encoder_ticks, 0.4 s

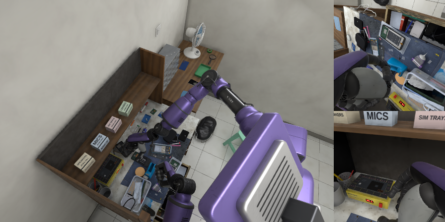R joints 79 46 -122 101 0 -21 136, 736 -203 152, -1 56 -83, 100 0 -1, 39, tips 27 37 211, 27 127 212, 11 76 130, -17 70 116, -37 68 104. L joints 21 1 -73 111 -13 -94 -41, 508 -103 213, 72 40 -57, -6 85 51, 0, tips 58 -137 165, 50 -193 212, 9 -70 112, -17 -66 103, -39 -66 95. Torso joints 802. Camera 341 194 1552, 20 -53 -83, -90 -43 6
2942,2576,655,3192,2044,1814,3601,39,27,37,211,27,127,212,11,76,130,-17,70,116,-37,68,104,2292,2054,1213,3314,1896,976,1579,0,58,-137,165,50,-193,212,9,-70,112,-17,-66,103,-39,-66,95,802

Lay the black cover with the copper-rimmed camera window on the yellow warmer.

2946,2575,651,3193,2049,1815,3599,39,27,36,210,27,127,212,11,76,130,-17,70,116,-37,68,104,2292,2054,1213,3314,1896,976,1579,0,58,-137,166,50,-192,212,9,-70,111,-17,-66,103,-38,-65,96,802
